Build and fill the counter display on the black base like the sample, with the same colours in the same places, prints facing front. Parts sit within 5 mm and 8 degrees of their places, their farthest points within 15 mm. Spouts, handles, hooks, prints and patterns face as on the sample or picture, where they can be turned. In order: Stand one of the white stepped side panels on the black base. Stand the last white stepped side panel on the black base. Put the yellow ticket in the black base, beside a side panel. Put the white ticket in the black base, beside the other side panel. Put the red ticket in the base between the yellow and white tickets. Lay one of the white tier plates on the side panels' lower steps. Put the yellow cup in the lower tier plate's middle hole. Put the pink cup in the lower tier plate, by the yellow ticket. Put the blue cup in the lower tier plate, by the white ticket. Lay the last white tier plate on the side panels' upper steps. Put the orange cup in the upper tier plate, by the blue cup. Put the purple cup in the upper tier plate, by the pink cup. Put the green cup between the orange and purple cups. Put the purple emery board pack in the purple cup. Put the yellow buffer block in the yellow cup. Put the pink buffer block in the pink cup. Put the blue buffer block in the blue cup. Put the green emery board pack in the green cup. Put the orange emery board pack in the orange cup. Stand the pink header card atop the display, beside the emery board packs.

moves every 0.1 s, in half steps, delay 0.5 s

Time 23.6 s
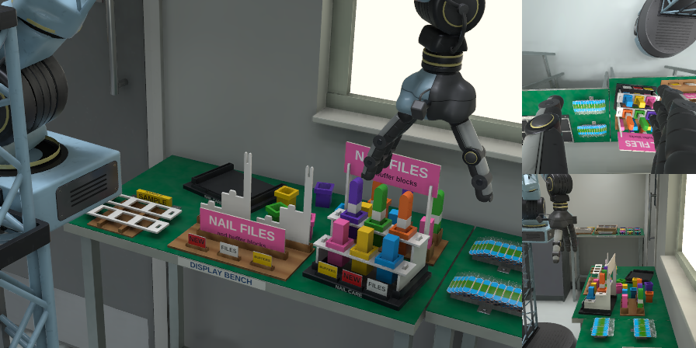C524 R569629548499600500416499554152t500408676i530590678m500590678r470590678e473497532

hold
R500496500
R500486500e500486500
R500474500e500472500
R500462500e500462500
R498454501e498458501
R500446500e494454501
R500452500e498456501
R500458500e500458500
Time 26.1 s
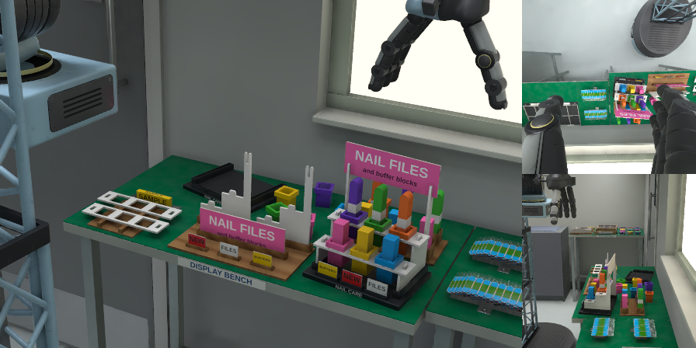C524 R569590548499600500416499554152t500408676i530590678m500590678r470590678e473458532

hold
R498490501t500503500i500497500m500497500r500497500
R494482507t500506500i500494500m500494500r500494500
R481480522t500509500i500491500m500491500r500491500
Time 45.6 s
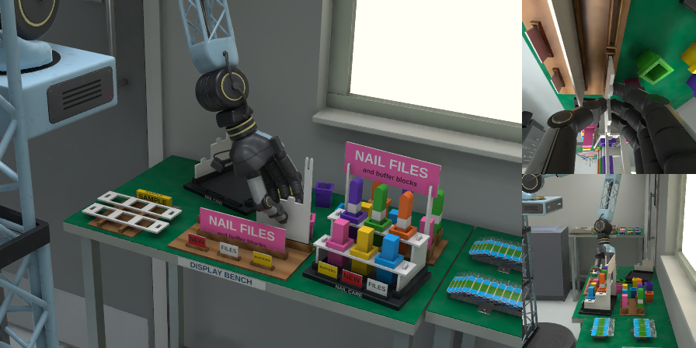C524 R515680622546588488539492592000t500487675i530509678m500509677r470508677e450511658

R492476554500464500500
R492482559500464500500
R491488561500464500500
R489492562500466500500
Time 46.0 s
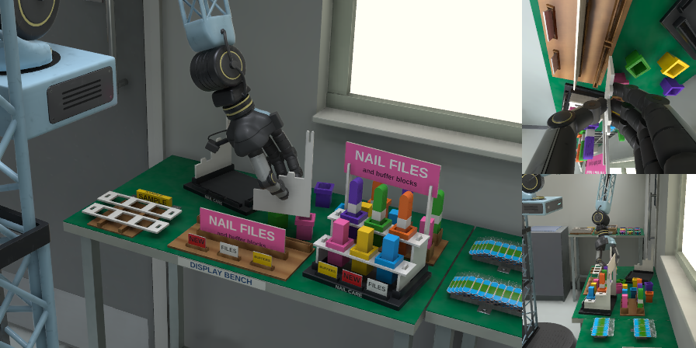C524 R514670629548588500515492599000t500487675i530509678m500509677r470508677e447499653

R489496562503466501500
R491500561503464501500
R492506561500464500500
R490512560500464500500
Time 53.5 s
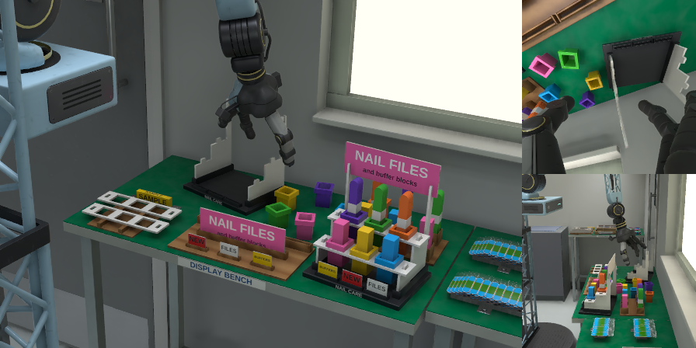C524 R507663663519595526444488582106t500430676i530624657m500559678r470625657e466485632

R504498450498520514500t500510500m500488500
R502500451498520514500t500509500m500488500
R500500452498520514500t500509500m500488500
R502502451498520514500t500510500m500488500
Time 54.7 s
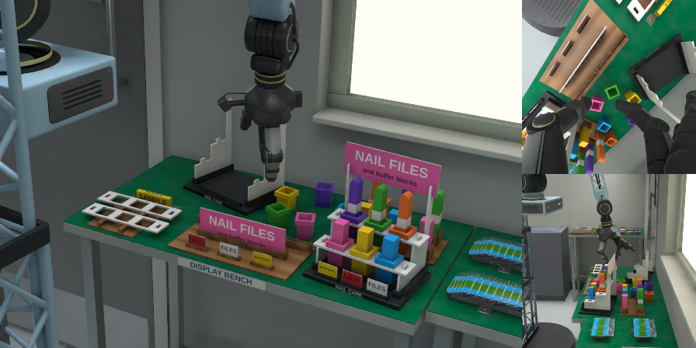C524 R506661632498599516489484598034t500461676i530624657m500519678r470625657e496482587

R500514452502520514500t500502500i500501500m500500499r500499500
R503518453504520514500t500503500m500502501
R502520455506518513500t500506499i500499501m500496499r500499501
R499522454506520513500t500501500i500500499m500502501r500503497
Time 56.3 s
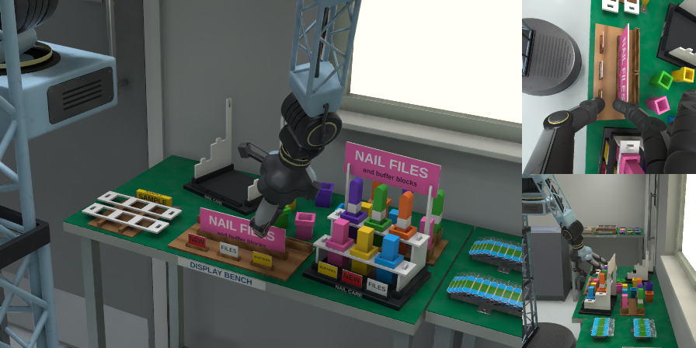C524 R506680598475589537552480583012t500481676i530622660m500516678r470617663e517514520

hold
Rr500505496
Rr500505496
Rr500505496
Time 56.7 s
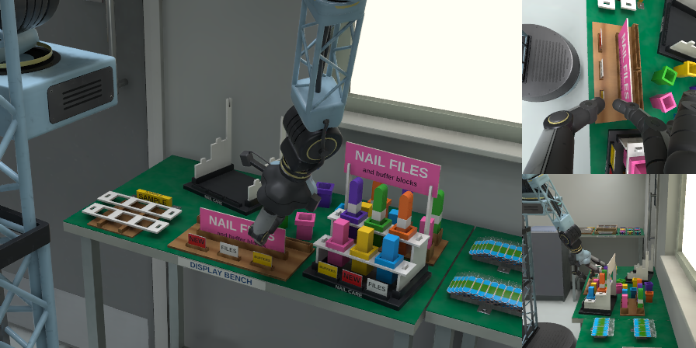C524 R506682598475589539554480582012t500481676i530622660m500516678r470616665e517517517

R500508500r500503497
R500522500
R500538500
R499550498
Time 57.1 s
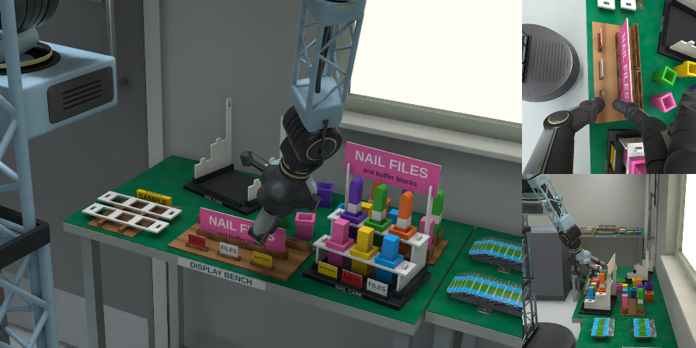C524 R506681598475589539554480582012t500481676i530622660m500516678r470621660e517517518

R499548498
R500536500
R500522500
R498510501
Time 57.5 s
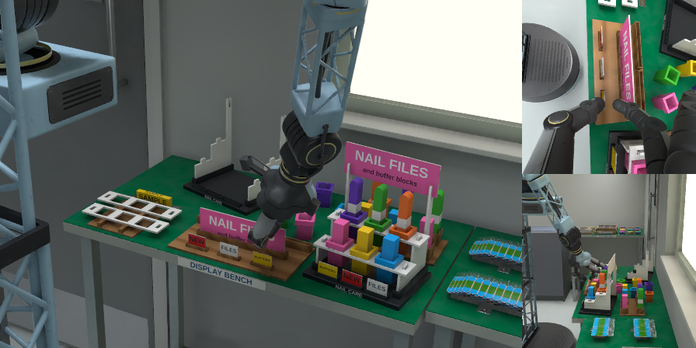C524 R506686598475589539554480582012t500481676i530622660m500516678r470624657e519521518

hold
R500500500
Rt500503500i500503497m500497500
Rt500504500m500496500
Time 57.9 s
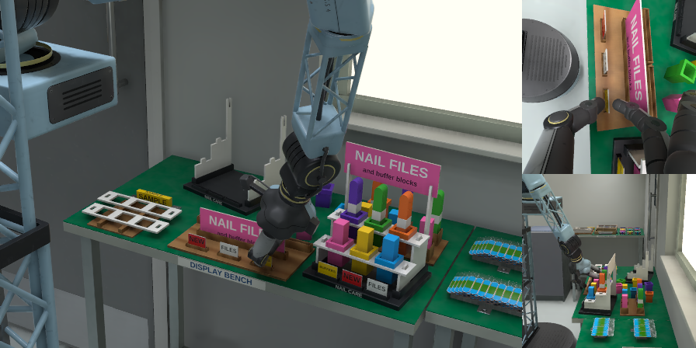C524 R506694598475589539554480582012t500481676i530622660m500516678r470624657e521529519

Rt500504500m500496500
Rt500504500m500496500
Rt500504500m500496500
Rt500504500m500496500
Rt500504500m500495500
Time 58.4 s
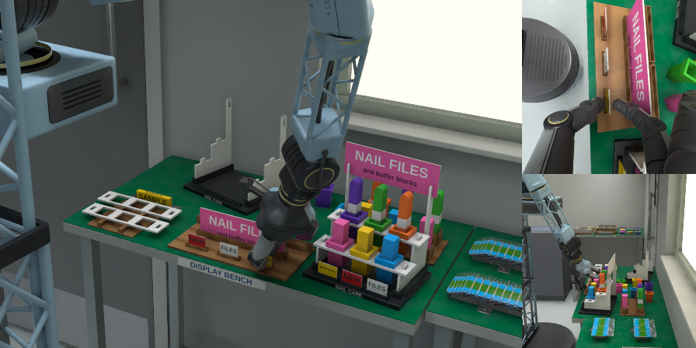C524 R506695598475589539554480582010t500482676i530621660m500515678r470624657e521529519

Rt500501500m500498500
Rt500503498i500502499m500494497r500497503
Rt500504498i500497502m500493496r500493506
Rt500506498i500494505m500492497
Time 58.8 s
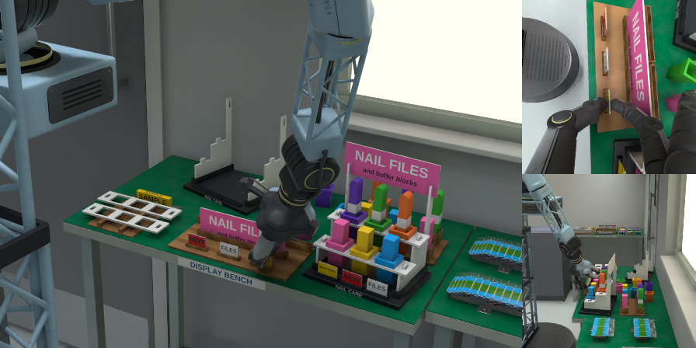C524 R506695598475589539554480582000t500487676i530621660m500510678r470624657e521529520

Ri500492506r500492506
Ri500492506r500492506
Rr500492506
Ri500493504r500492505
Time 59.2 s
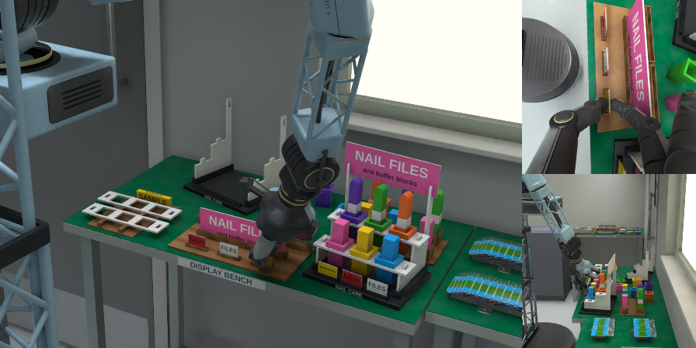C524 R506695597475589539554480582000t500487676i530621660m500509678r470624658e521529520

R500492500i500494504r500493505
R500478500i500494504r500494503
R495454504i500494503r500495503
R490428511500502500500i500497502r500497501
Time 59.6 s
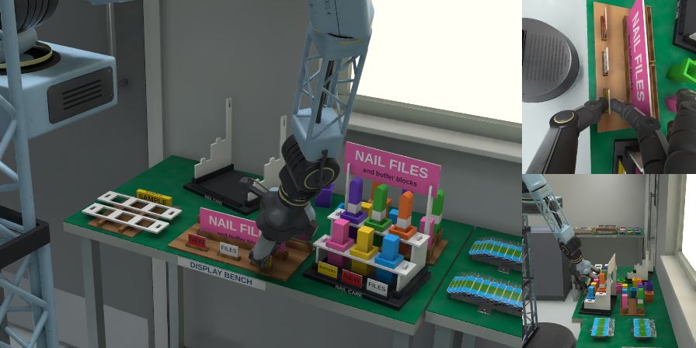C524 R506695597475589539554480582000t500488676i530613667m500509678r470614666e521529520

R477418528500506500500i500498501r500496502
R458428552500508500500i500497501
R445450573500506500500i500498501
R445470587500506500500
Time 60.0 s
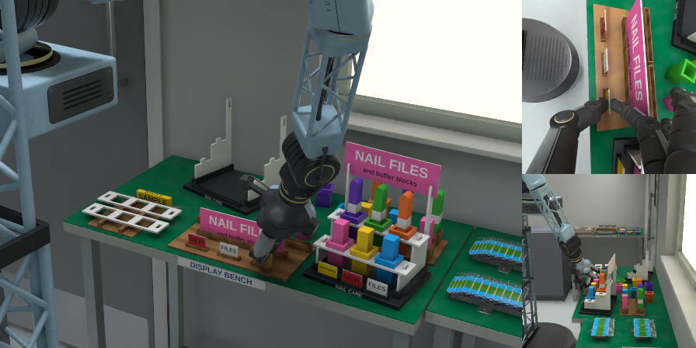C524 R506691598475589539554480582000t500488676i530606671m500509678r470605671e520524519

R446486595501506502500i500499500
R453494600501506502500
R457498603502508499500
R459502604502508499500
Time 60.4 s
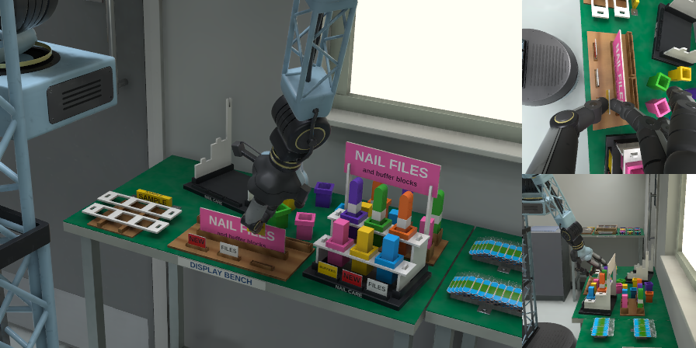C524 R499676606477589539557480579000t500488676i530601673m500509678r470601673e517509529

R461506603500506500500
R463508602500506500500
R463512602502508499500
R463514602502508499500
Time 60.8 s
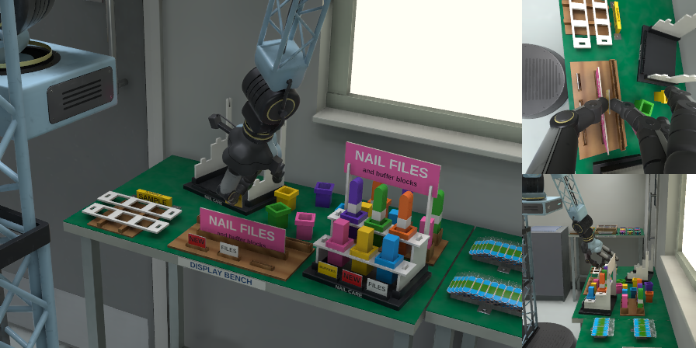C524 R489673626479589540561480577000t500488676i530600674m500509678r470601674e518507553

R463520602500506500500
R463526602500506500500
R466532595502506499500
R472538579502506499500
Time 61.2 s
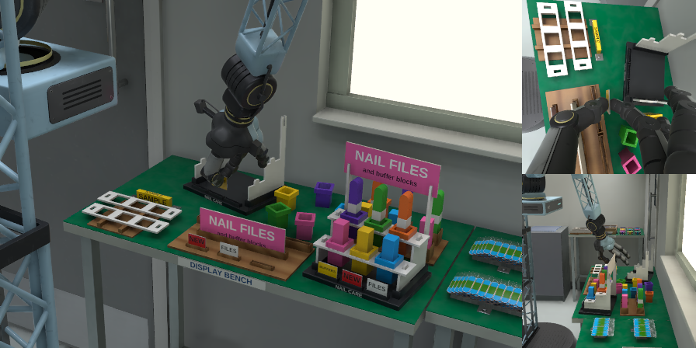C524 R481674649481589541565480573000t500488676i530600674m500509678r470601674e516509578

R481538555502506499500
R489532529
R495522509
hold
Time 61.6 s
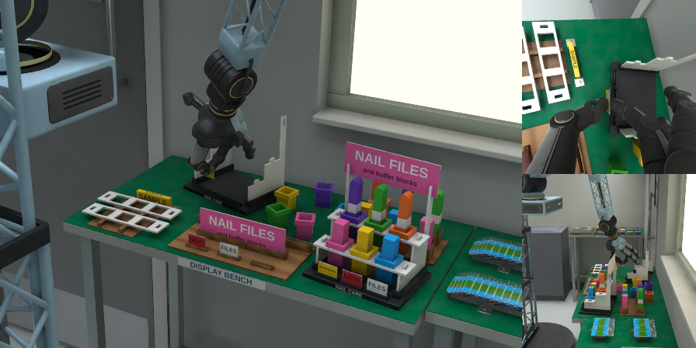C524 R473679671483589542569480570000t500488676i530600674m500509678r470601674e511514601

hold
hold
R502506499499502498500
R502514499
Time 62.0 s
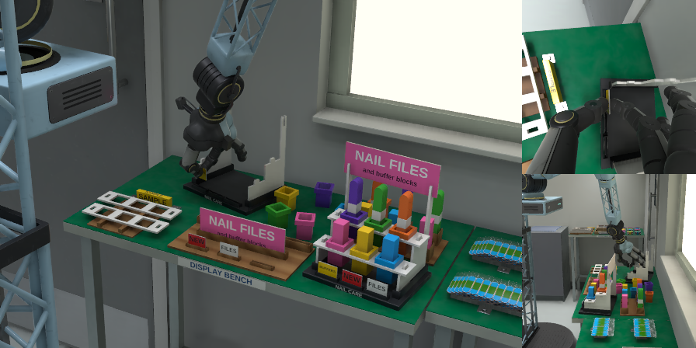C524 R469687681484589543571480568000t500488676i530600674m500509678r470601674e509522610

R501520502501502497500
R503520501502502499500
R503518501
R501514502t500504499m500494498
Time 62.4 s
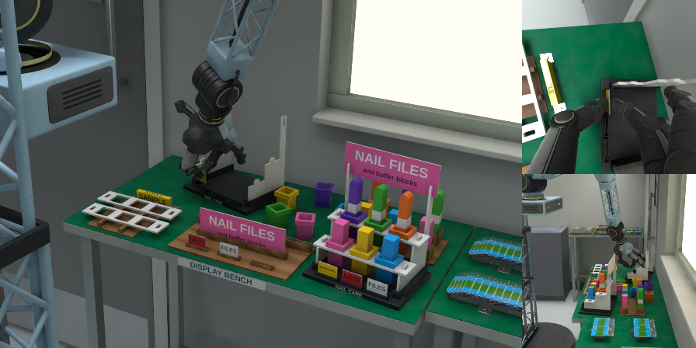C524 R469688681485589543571479567000t500488676i530600674m500509678r470601674e509522610

R498508501t500501499m500498499
Rt500499500m500501500
R500500500
Rt500499500m500501500
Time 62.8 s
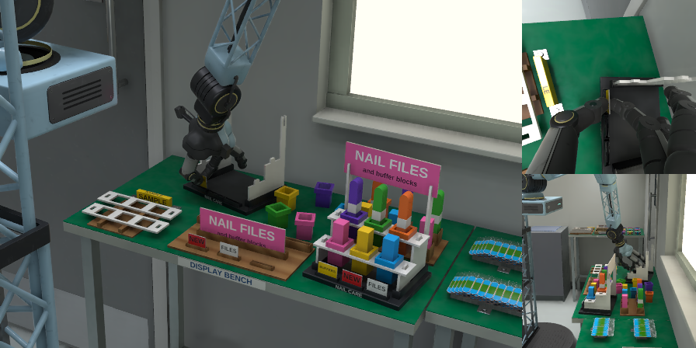C524 R470692681486589544572479566000t500488676i530600674m500509678r470601674e510526611

Rt500499500
Rt500496500m500503500
Rt500492500i500508496m500506500r500508495
Rt500494500i500514492r500515490
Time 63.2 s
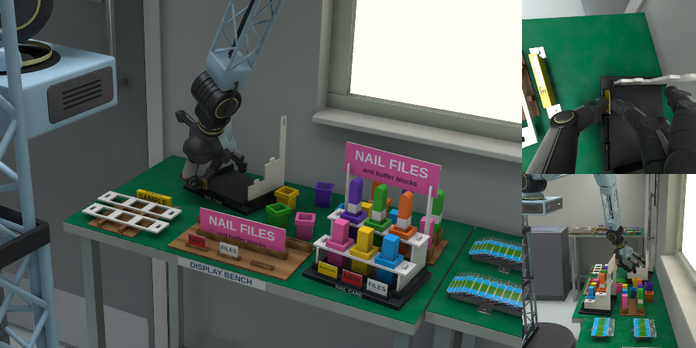C524 R470693681486589544572478566000t500487676i530600674m500510679r470601674e510527611

Rt500497500i500516490r500516490
Ri500515489r500513491
Ri500512491r500510493
Rr500507494
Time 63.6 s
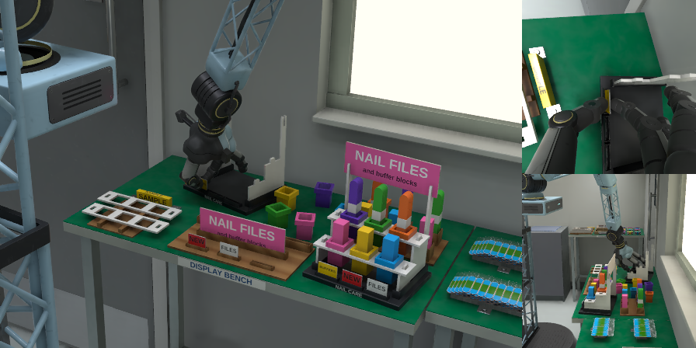C524 R470693682486589544572479566004t500485676i530600673m500512679r470601674e510527611

Ri500505496r500505496
Rr500502498
Rr500504496
Rr500503498
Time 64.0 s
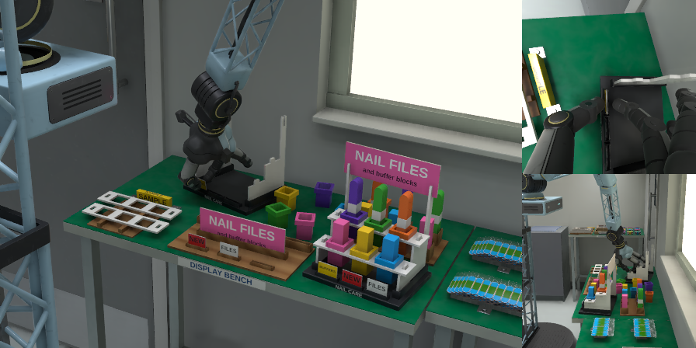C524 R470694682486589544572478566013t500481676i530618662m500517679r470618663e510527611

Rr500503497
Rr500502498
Rt500503500m500497500
Rt500501499m500498499
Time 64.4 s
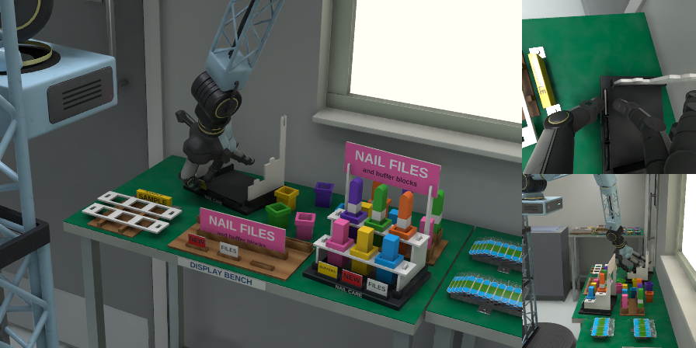C524 R470694682486589544572479566013t500481676i530625657m500517679r470623659e510527611

Rt500504498i500497502m500493497r500497503
Rt500502500i500500499m500497500r500499500
Rt500501500i500501499m500499500
Rt500502500i500499502m500496499r500498501
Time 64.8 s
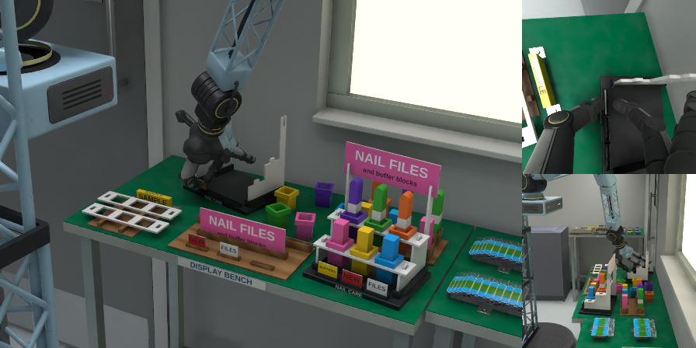C524 R470694682486589544572479566012t500481676i530625657m500517679r470625657e510527611

Rt500504499i500496504m500494498
Rt500502499i500496503m500497498r500504497
Rt500498500i500501499m500504500
Rt500496501i500503497m500508502r500509492
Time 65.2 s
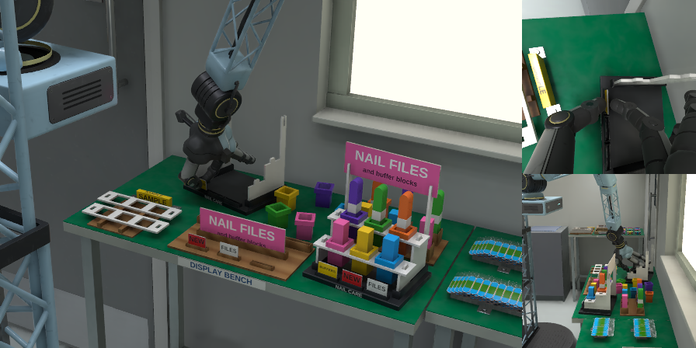C524 R470694682486589544572479566006t500484675i530624657m500512678r470621660e510527611

Rt500496501i500503497r500505496
Ri500505496r500504496
Ri500509492r500501499
Ri500509492m500501500
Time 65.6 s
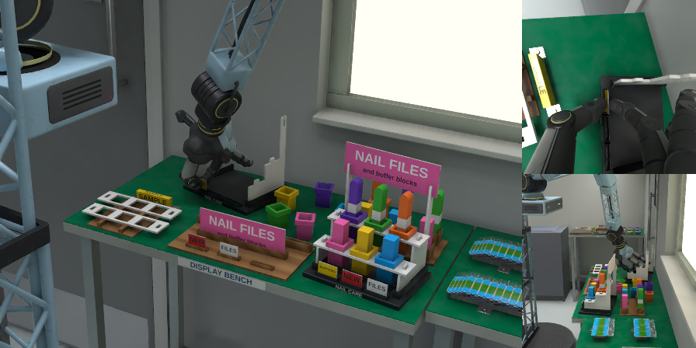C524 R470694682486589544572479566001t500485675i530618663m500510676r470620662e510527611

Rt500499500i500505496
hold
hold
R500486500
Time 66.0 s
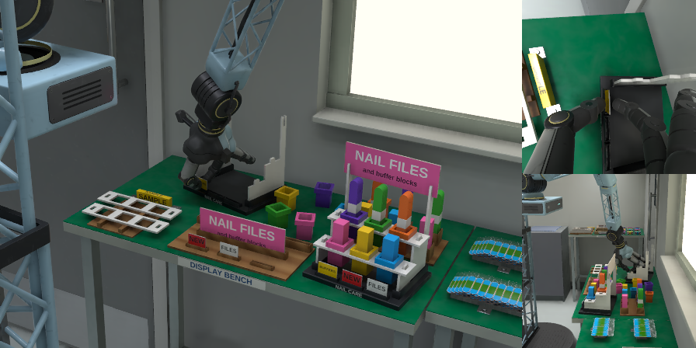C524 R470694682486589544572479566011t500482676i530620661m500516678r470624657e510527611

R501470497
R501448484499500498500
R505436467497498497500
R510442440491494491500
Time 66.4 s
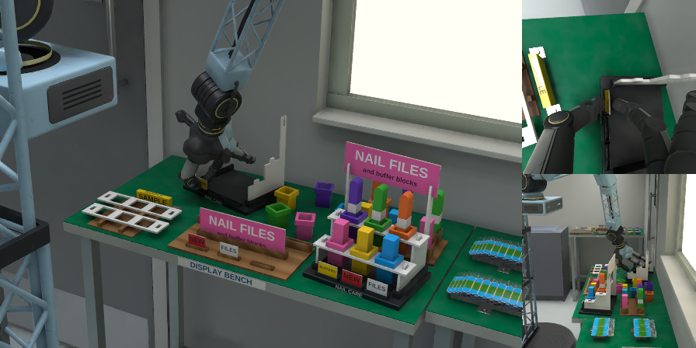C524 R470694682486589544572478566013t500481676i530625657m500517678r470625657e510527611

R513458417487492486500
R516470405484492483500
R518476400483492481500
R520482399483490481500e455444516
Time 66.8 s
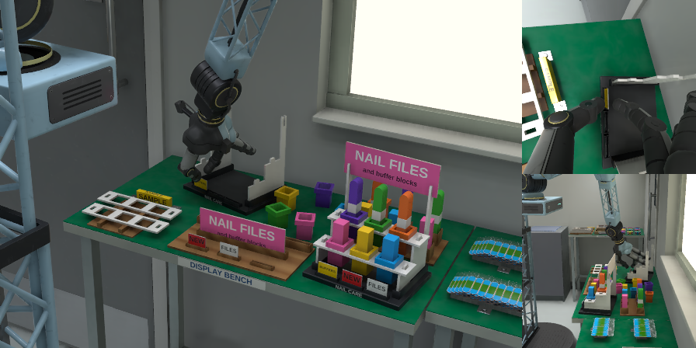C524 R471684678487589543571478567013t500481676i530625657m500517678r470625657e508516608

R523488400485490481500
R524492399485492481500
R524496399484492479500
R524500399484490479500
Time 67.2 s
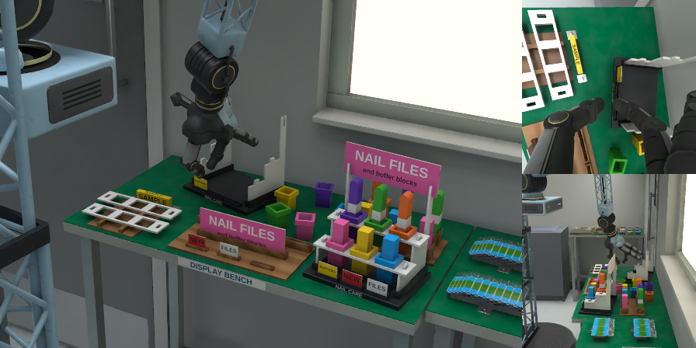C524 R474676658496594533564477573013t500481676i530625657m500517678r470625657e498500610

R524506399484490479500
R525518401484492479500
R523530406484492479500
R517544426486492480500
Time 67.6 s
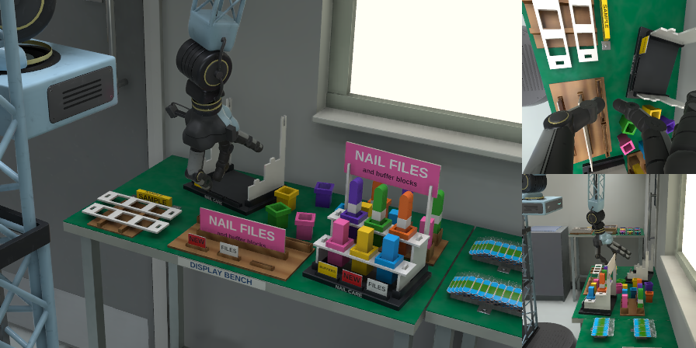C524 R479674636507597524556476579013t500481676i530625657m500517678r470625657e492492612

R511552447488494483500
R506546469491496489500
R501532488
R499516498498498496500
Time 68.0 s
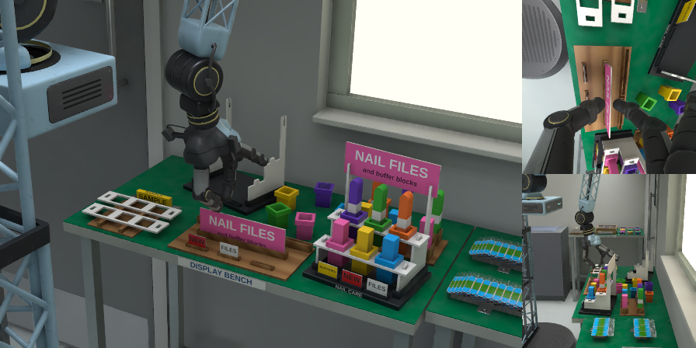C524 R484677615520597515547477585013t500481676i530625657m500517678r470625657e490496619

hold
hold
hold
R501510497500502500500
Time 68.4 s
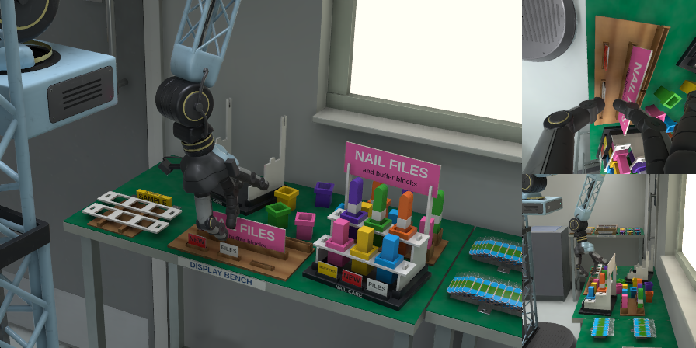C524 R486686607527596510542479588013t500481676i530625657m500517678r470625657e491509628

R501518497
R500528500
R500532500
R499528498
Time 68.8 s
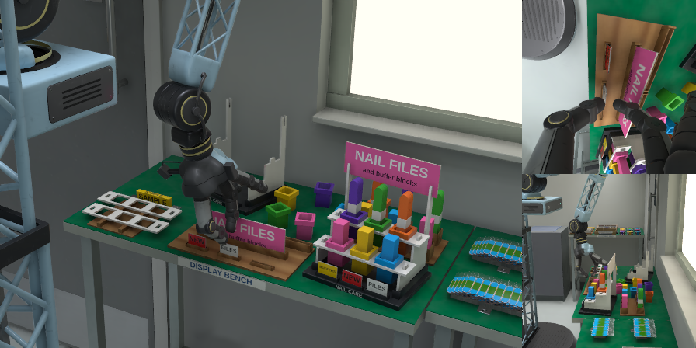C524 R486686608528595510541479589013t500481676i530625657m500517678r470625657e490510629

R500518500
R498510501
hold
R500500500
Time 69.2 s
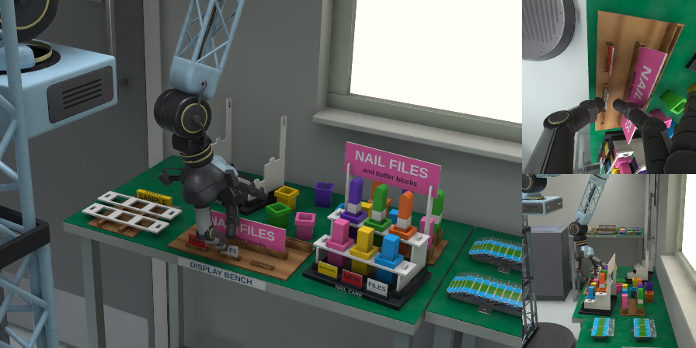C524 R486692607528595510542479588013t500481676i530625657m500517678r470625657e492517630

Rt500502500m500498500
Rt500505500m500495500
Rm500495500
Rt500505500m500495500
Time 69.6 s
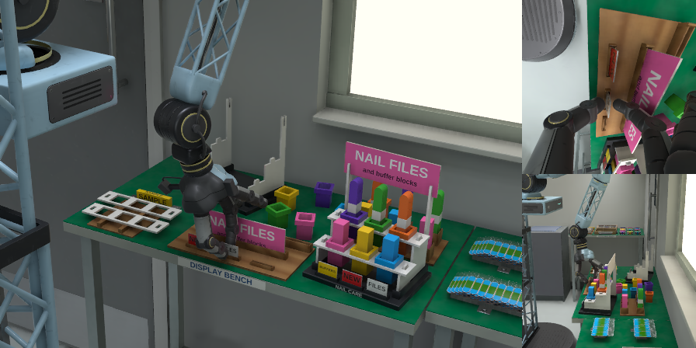C524 R486695607528595510542479588013t500481676i530625657m500517678r470625657e493520631

Rt500505500m500494500
Rt500505500m500495500
Rt500505500m500496500
Rt500502499i500498502m500495498r500499501
Rt500503498i500494505m500492496r500494505
Ri500493506r500493506
